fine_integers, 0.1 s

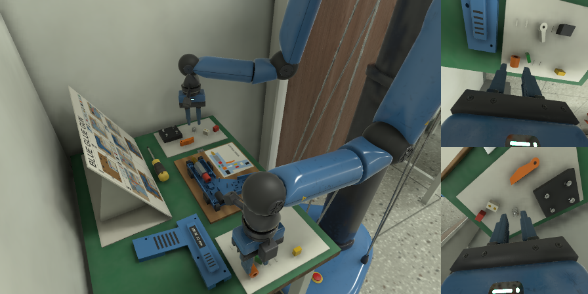R 424 -352 834, 0 0 -100, 96 -27 0, 27. L 473 260 845, 0 -1 -100, -100 -9 0, 34. Base. Camera 661 542 1432, -28 -73 -62, -93 37 -1
42364,-35153,83397,-25064,-18937,32,2726,47318,25961,84452,23183,-21136,43,3375,0,0,0

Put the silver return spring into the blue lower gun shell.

42373,-35164,83368,-25063,-18936,27,2727,47377,26137,83673,23309,-21085,-15,3375,-2,2,-2
